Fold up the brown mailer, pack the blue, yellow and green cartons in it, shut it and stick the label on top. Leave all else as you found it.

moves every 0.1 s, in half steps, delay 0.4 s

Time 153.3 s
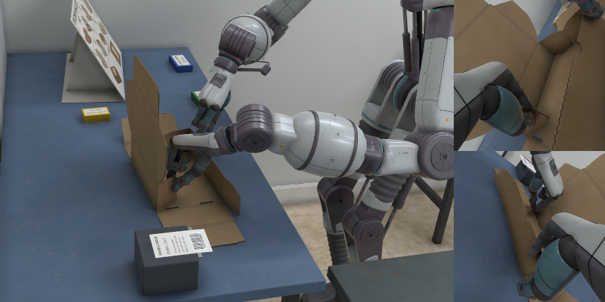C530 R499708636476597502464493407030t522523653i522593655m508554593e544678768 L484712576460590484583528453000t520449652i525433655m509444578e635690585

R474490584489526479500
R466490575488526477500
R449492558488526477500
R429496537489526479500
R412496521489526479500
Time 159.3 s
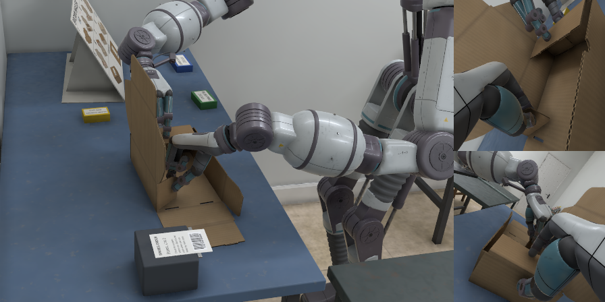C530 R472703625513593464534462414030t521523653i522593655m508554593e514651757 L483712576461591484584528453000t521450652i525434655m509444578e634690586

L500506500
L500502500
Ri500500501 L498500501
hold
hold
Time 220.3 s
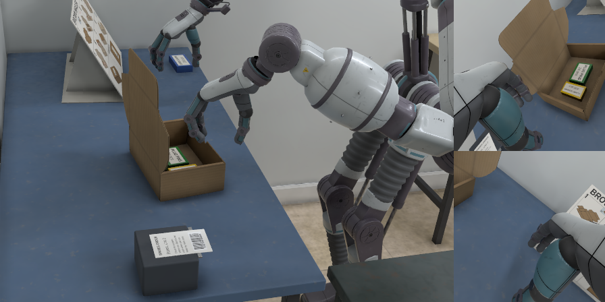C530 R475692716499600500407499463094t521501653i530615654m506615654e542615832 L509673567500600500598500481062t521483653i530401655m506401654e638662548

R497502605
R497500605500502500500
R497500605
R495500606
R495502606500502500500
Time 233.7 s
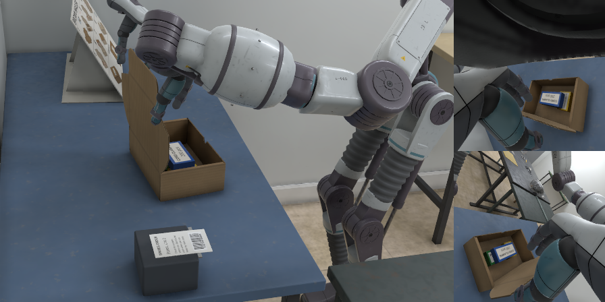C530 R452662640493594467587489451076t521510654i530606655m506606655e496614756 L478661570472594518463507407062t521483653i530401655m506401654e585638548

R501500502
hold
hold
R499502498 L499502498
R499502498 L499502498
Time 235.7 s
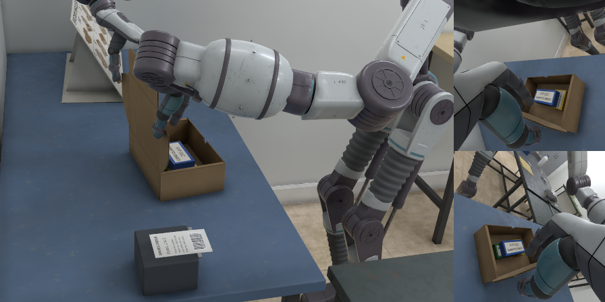C530 R449672636497595470592491463044t521525654i530590655m506589655e495615742 L478672572476595518466509406042t522474653i530412655m506411654e586638547

R505502497503518498500 L500502504499482498500
R503496498503522498500t500499500i500501500 L501498506499480498500
R504498500502522499500 L503498505501480497500
R507502500502520499500e501500532 L503502505501478497500
R507502500502520499500 L505500504499478498500
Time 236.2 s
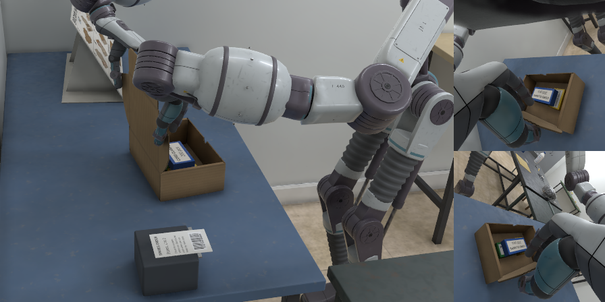C530 R449677636497596472590490458040t521528653i530588655m506588654e495617741 L478676572477596517471510405041t522472653i530411655m506411655e586640548

R504498500500520500500 L505498504500480500500
R507500500499520498500 L505500504502482499500
R507500500499520498500 L506500506502480499500e525516499
R509500499500520500500m499499501 L507500507500478500500m500501500e528520499
R509500499500522500500t501501501 L507500507500478500500
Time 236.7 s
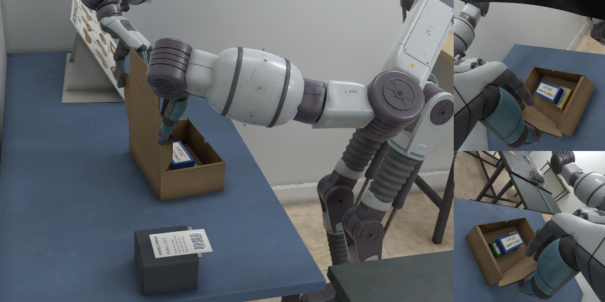C530 R450676636493597475580491440042t521527653i530589655m506590654e496617749 L479675573477597511491509401041t521473653i530411655m506411655e592642546

R509500499500522500500 L504500507500478500500
R506500499497522499500t502503500 L504500507501478502500t502498500
R506500499496522498500 L504500507504480502500
R508500497496522498500 L504498507504480502500t503497500
R508498497496522498500t503502500e506496529 L504498507504478502500
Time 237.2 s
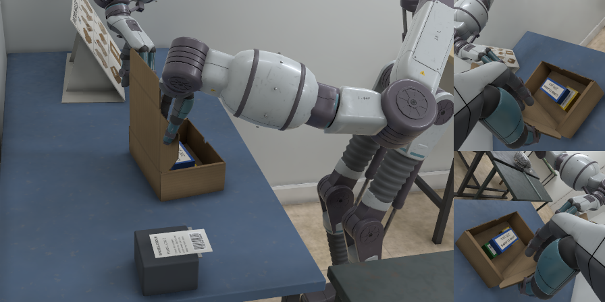C530 R452676636489597477567490426043t520526654i530589655m506589655e497619757 L480675575476597507510510401042t520474653i530411655m506411655e599646546

R508498497494522499500e506496529 L504498510504478502500t504496500
R510498496493522500500m500500499e507500531 L504498510505480504500
R511500498493522500500t503503499 L504498510505480504500m499499500
R510498496496520500500t504503499 L505500511503480505500
R509502492504510507500m499501500 L501504513493488504500t504496500
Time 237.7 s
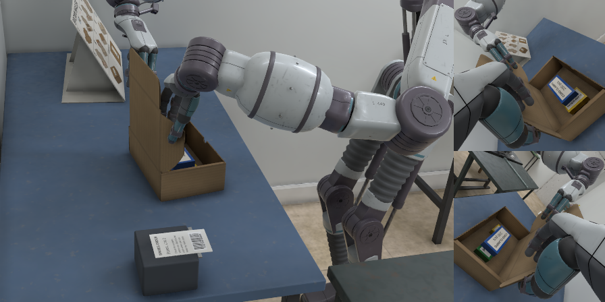C530 R454676635486596477551487415042t520527654i530589655m506588655e499619764 L481675577474596505529513405042t520474653i530411655m506412655e607649544

R512508488511500514500 L500508514483498499500
R512512485517498516500m499502501 L499510517477502498500
R512512485517498516500 L497512518478502499500t502497499m500498500
R513508487507506512500t501504500 L498510520488496503500
R515502486498514508500m500502500 L501504521497488507500t501496499
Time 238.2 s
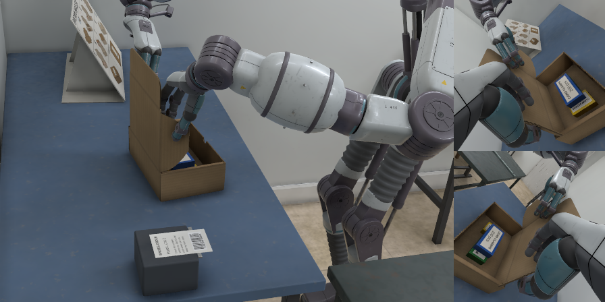C530 R456676634479596479538488408041t522526653i530589655m506587654e500618770 L482675579470596499542512410041t522473654i530411655m506412654e614651544

R516500488493514507500t501505500 L502500522499486510500
R515498486491512505500m501502500e504500510 L500500523500486512500t501495499m500501500
R514498484493510504500m501501500e501498502 L498500523503490508500t501495499
R511498484497506502500t500505499m500499500 L497498518t500494499
L497500511500498500500
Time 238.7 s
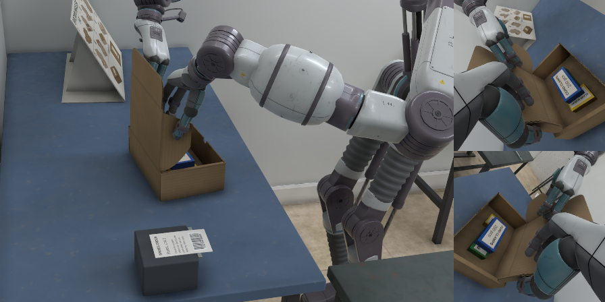C530 R459678631468594487534498406043t523525653i530589655m505589654e498614768 L482677583469594486547502412043t523474653i530411655m505410654e613651544

Rt499506499
hold
hold
R500500500t499501500i500496500m500497500 Lt500499500i500503500m500503500
R500500500501500497500t499500500i500495500m500495500 L502500499502500499500t499500500i500505500m500504500
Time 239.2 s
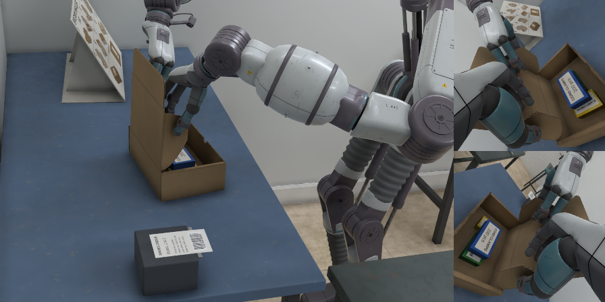C530 R462677628465593485528495404042t523527653i530589655m505589654e498614769 L481677587466593485552505415041t522473653i530411655m506411654e616653545

R499502503i500495500m500495500 Li500505500m500505500
R498502504501500497500t500501500i500495500m500495500 L501502497501500497500t500499500i500505500m500505500
Ri500495500m500495500 Li500505500m500505500
R499502503502500499500i500495500m500495500 L502502499501502497500t501499500i500505500m500505500
R499502503502500499500i500495500m500495500 L501502497i500505500m500505500
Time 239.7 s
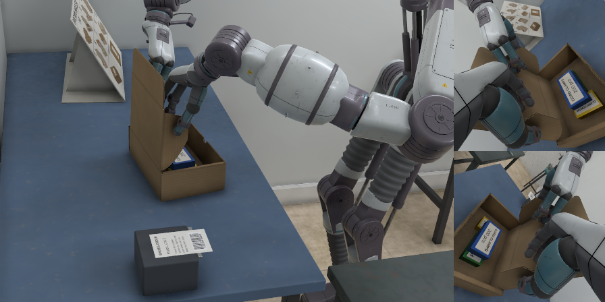C530 R462677628466593485528495404039t521526653i530585655m505585654e498614769 L481677587466593485552505415040t521475653i530415655m506414654e616653545

R499500503501500497500i500495500m500495500 L501502497501500497500i500505500m500505500
R499500503501500497500i500495500m500495500 L501502497i500505500m500505500
R499502503i500494500m500495500 L501500497502500499500i500505500m500505500
R499502503501500497500i500494500m500495500 L502500496502500499500i500506500m500505500
Ri500494500m500495500 L502502496501500497500i500506500m500505500
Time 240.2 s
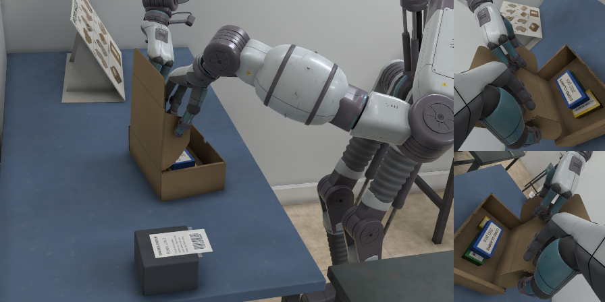C530 R462678629468594486528495404032t520525654i529577655m505578654e498614769 L482677586468594486552505415033t521476653i530423655m506422654e615653545

R499500503i500494500m500495500 Li500506500m500505500
R499500503502500499500i500495500m500495500 L500500500502500499500i500505500m500505500
R499502503t501509499i500497499m500499499 L502500499502500499500t500495500i500502500m501500500
R499502503501500497500t502518497i500493496m501498498 L502502496501500497500t501489499i500504498m500500499
R499500503501500497500t503525494i500489494m501496497 Lt501481497i500508496m500502498
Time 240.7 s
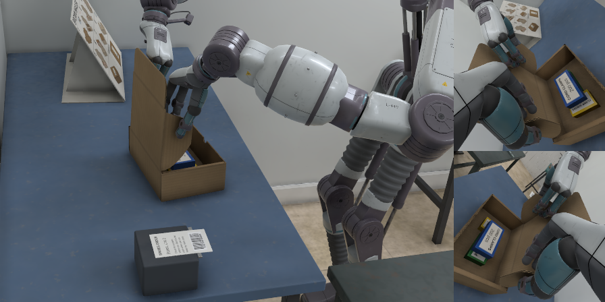C530 R462678630470594486528495404023t521526654i529568655m505570655e498614769 L482677585470594486552504415024t521476653i530431655m506430654e615653544

R501500502t502523494i500489495m500495498 L502502499t502475494i499512494m500506497
R510504505497500507500t502518495i499491497m500494498 L512506504497500507500t502479494
R522512510492500517500 L523510511493500516500t502482495i499509497m500506498
R536520516488500526500t502518495i499489496m500496499 L535518518490500525500i500510497m500505499
R541528517487500532500t502519494i500488496m500496499 L540526520487500532500t503483495i500511496
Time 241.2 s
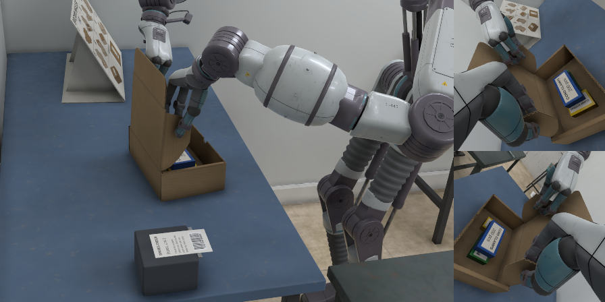C530 R461679631471595487528496404001t522540651i530558651m506564652e498614769 L483678585471595487552504415007t521465652i530441652m506434653e615652544

R540534515485500533500t503520494i500487495m500495499 L539532521486500534500t503481494i500513495m501504500
R536538513485500533500 L537536517484502536500t503479494
R533540512486500534500 L534540517484502536500
R531544512484498536500 L531544516485500533500
R526546512483498534500 L526548515485500533500
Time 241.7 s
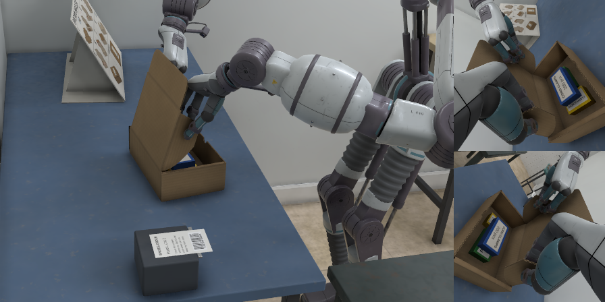C530 R468682634453586480529493404000t521540652i528557653m506560652e503618778 L490682588454586479552507415000t521461652i529443652m506442651e629655543

R522548510484500536500e581602528 L522550512486502534500
R519550507484500536500e584600518 L519552512486502534500
R516548507485500533500e584590514 L515550509485500533500
R509530504492500521500e558556506 L509532506489500521500
Re524524501
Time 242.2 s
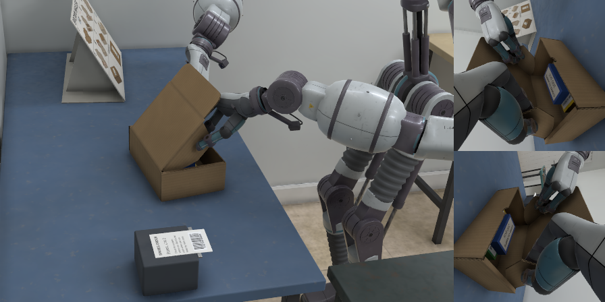C530 R476692638430564469532489406000t520539652i526557652m506559652e518640789 L497691591430564468549511413000t520461652i528444652m507443652e651661548

R499502498
hold
L498504501
hold
Rt503516495i502489495m501498499
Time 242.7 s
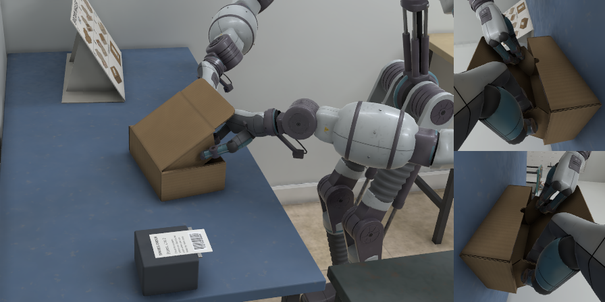C530 R478698639419547464534488407000t520540652i526557653m506559652e533658792 L500698592419547464546512412000t520461652i528444653m507443652e663669557

Rt501505499i501497499m500499500
Rt500499500i500501500m500501500
hold
R499500498i499501500m500501500
Rt501500500i499502500m500502500
Rt501498500i499503500m500504500
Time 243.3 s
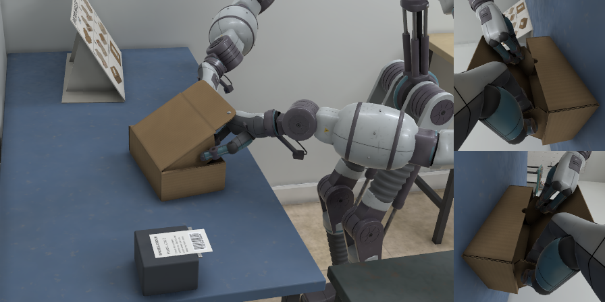C530 R478699639419547464534488407000t520538653i526557653m506559652e534658792 L500698592419547464546512412000t520461652i528444653m507443652e663669558

Rt501496500i500509501m500509501
Ri501513502m500512502
Rt502499500i502513502m500510502
R501498502t502501500i502509501m500506501 Lt505479494i501513494m500503499
R519486512i502504500e506494517
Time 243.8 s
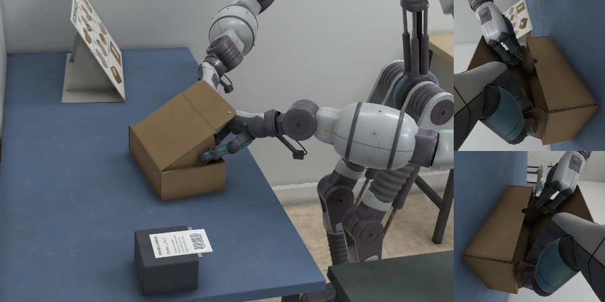C530 R478699639419547464534488407007t520534653i526560653m506563652e534658792 L500698592419547464546512412000t520461652i528444653m507443652e663669558

R539472525t501502500i502502500e513488532
R549462538t500505500i502499500e518482545
R545460545499500498500t501513498i501493498m500497499e515474552
R513472560501500494500t501520495i500488496m500494498e504454556
R479488572504500491500t501520494i499488496m500494498e494434558
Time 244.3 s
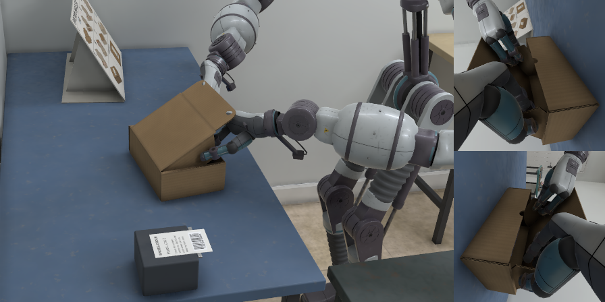C530 R481697640419547464534488407022t522532653i529575654m506575654e534658793 L500698592419547464546512412000t521461652i530444653m507443652e664669558

R455492575504500488500t501511497i500495498m500497499
R448492568507500484500t499490504i500510503m500507502
R442482536508502479500m500509503e453416515
R437472501510502475500m500505502e436426483
R435466479511500472500e429434461
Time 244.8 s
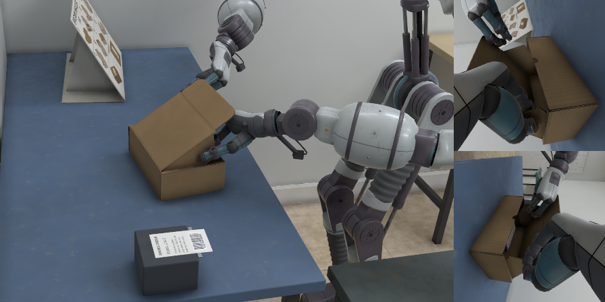C530 R485690656421551465534488407000t522551649i529566652m506570652e536647808 L500698592419547464546512412000t521461653i530444653m507442652e663669558

R434462470513502471500e432444450
R440462460513502471500e437462440
R457470449513500468500e439476427
R479480435514502466500e441480419
R502490423514502466500
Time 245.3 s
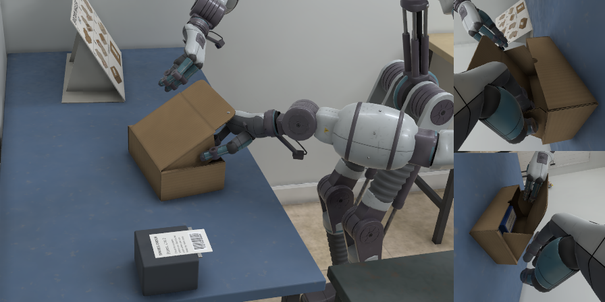C530 R470684660433569471531490405015t522541653i530575654m506576655e524627809 L500698592419547464546512412000t521461653i530444653m507442652e663669558

R518500416512502467500
R525508414513502468500
R525510419512502469500 Lt506480493i499512494m500504497
R528516427511502472500e473502411
R528526443510502478500
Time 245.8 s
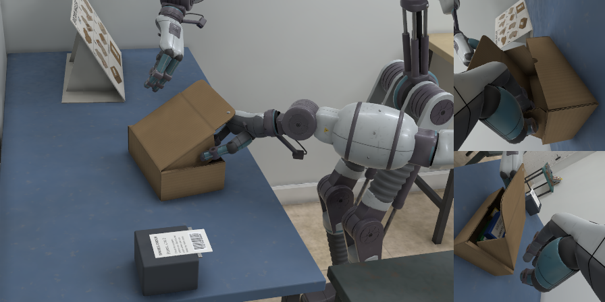C530 R464679644457588482527493404015t522541653i530575654m506576655e508620789 L500698592419547464547512412000t521461653i530444653m507442652e664669558

R526530470504500488500 Lt506480494i501514494m500504498
R522530494
R513516502
Li498510495
hold
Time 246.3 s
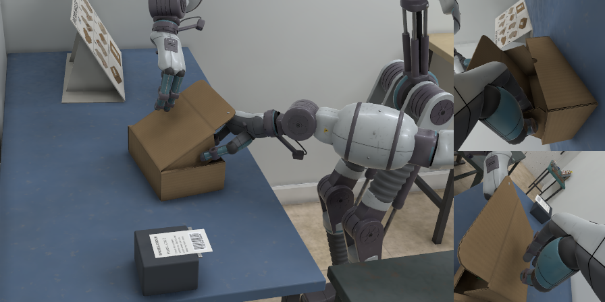C530 R473684625480598492524497403015t522541653i530575654m506576655e499621764 L500698592419547464546512412000t521461652i527444652m507442652e663669558

hold
Lt505481495i501513494m500503498
L498498501t503491498i502507497m500502499
Lt500501500i499500500m501500500
Lm500499500
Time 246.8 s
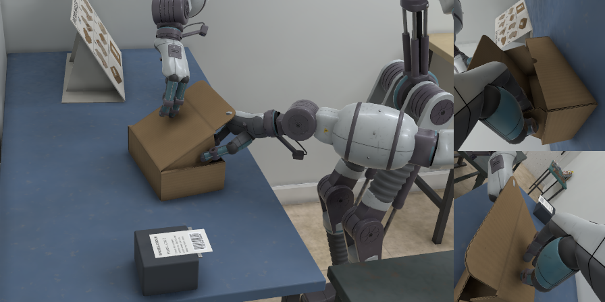C530 R475687625481598492525496403015t522541653i530575654m506576655e500623763 L500698592419547464546512412000t521461652i527444652m506442652e663669558

Li499499500
Lt500500499i499499500m500499500
Ri501501501 Li499497500m500498500
L500500500t500503499i499493500m500493500
L503498501t500506501i500481503m500485502
